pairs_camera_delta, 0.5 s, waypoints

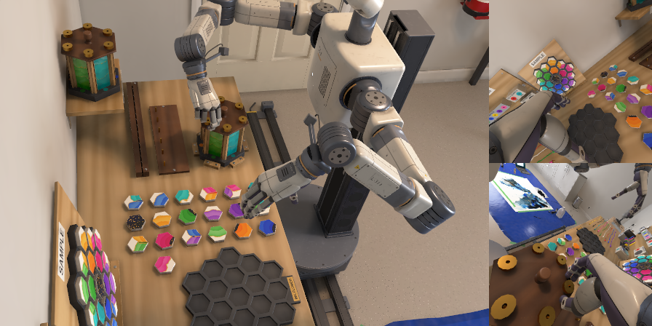R -109 -130 1499, -11 66 74, 50 68 -54, 35, tips 15 22 125, 24 71 125, 6 72 125, -10 40 66, -21 39 59. L 58 90 1130, -11 66 74, 97 -8 22, 96, tips 15 12 123, 21 -106 124, 4 -106 125, -13 -107 122, -28 -104 102. Base. Camera 1197, 11 -66 -74

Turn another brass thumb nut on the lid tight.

R: position x=+1 y=+1 z=+0 rotation rx=+5.8 ry=-37.7 rz=-41.9 grip=-15 thumb thumb_x=+0 thumb_y=+9 thumb_z=+0 index index_x=+0 index_y=-8 index_z=+0 middle middle_x=+0 middle_y=-9 middle_z=+0 ring ring_x=+0 ring_y=+0 ring_z=+0 little little_x=+0 little_y=+0 little_z=+0 | L: position x=+0 y=+1 z=+0 rotation rx=+0.1 ry=+0.0 rz=+0.0 | base forward=+0 left=+0 turn_left=+0.0
